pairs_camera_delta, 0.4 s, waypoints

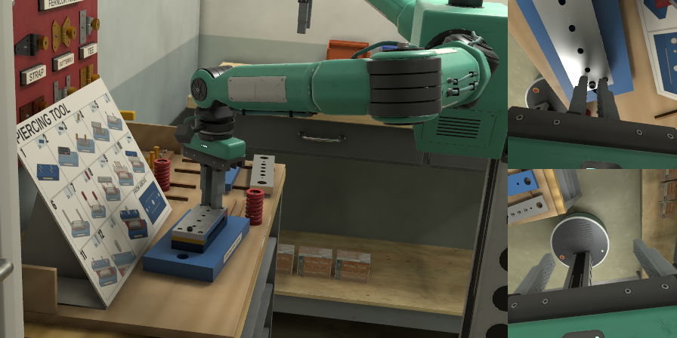R 125 -356 1853, -7 95 30, 16 -29 94, 110. L -76 56 1347, -6 95 31, -74 -25 63, 14. Base. Camera 566, 6 -95 -31

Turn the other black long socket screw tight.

R: position x=+0 y=+0 z=+0 | L: position x=+0 y=-1 z=+1 rotation rx=+2.6 ry=-45.0 rz=-14.7 | base forward=+0 left=+0 turn_left=+0.0
